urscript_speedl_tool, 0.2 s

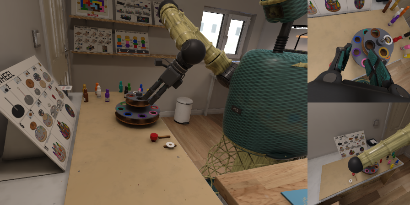R 15 240 663, -55 82 16, 27 0 96, 49. Camera 1282, 4 38 93, 100 -9 0

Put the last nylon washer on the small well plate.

speedl(in_tool([-0.169, -0.156, -0.029, 0.23, -0.01, -0.36]), a=5)
rq_move(144)
